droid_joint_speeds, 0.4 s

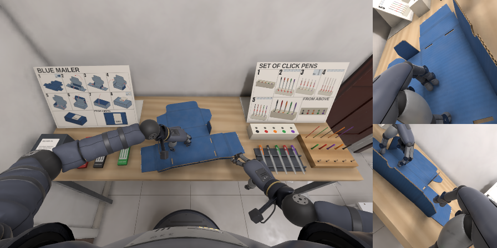R joints -13 74 -50 139 -34 -43 85, 316 -210 79, 29 11 -95, 89 34 31, 94, tips 16 -8 124, 23 100 126, 6 102 125, -10 40 66, -21 39 60. L joints 44 34 -76 98 52 -46 -7, 461 32 18, 4 2 -100, -38 92 0, 51, tips 20 -16 125, 23 -84 125, 7 -80 125, -10 -40 66, -21 -39 59. Torso joints 769. Base. Head 0 54. Camera 123 0 670, 58 0 -81, 0 -100 0

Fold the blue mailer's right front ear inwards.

[0.02, -0.12, -0.01, -0.17, -0.03, 0.10, -0.01, 0.14, -0.001, 0.003, 0.000, 0.000, 0.000, 0.000, 0.000, -0.005, 0.000, 0.000, 0.000, 0.000, 0.000, 0.000, 0.000, -0.24, 0.06, -0.01, 0.39, -0.46, -0.13, 0.37, 0.46, -0.013, 0.009, 0.000, 0.001, 0.012, -0.001, 0.000, 0.000, 0.000, 0.000, 0.000, 0.000, 0.000, 0.000, 0.000, 0.002, 0.000, 0.000, 0.000, 0.00, 0.00]
